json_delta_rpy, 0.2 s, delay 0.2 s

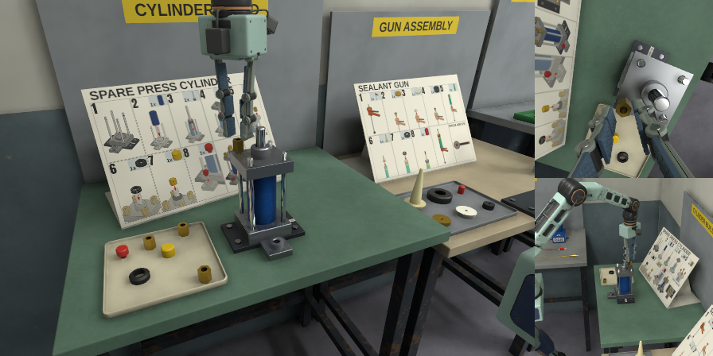R 542 241 220, 0 0 -100, -84 -54 0, 25. Base. Camera -9 458 400, 80 -40 -44, -45 -89 -1

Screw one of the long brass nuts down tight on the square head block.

{"arm": {"position": {"x": 0.5, "y": -0.1, "z": -9.3}, "rotation": {"roll": 0.4, "pitch": 0.1, "yaw": 5.8}}}
